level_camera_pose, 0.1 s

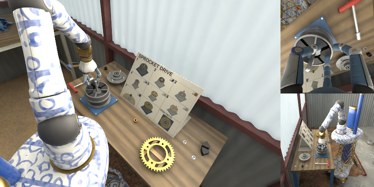R -243 631 690, 0 100 1, 24 -1 97, 35, tips 0 -27 145, 22 13 145, -21 12 145. Base. Camera 756, 5 72 69, 100 -7 0
R439658423500600501524499597035t500500500i500500500m500500500 B500500500

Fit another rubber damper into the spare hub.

R439659423500600501524499597045t500497501i504503501m495503501
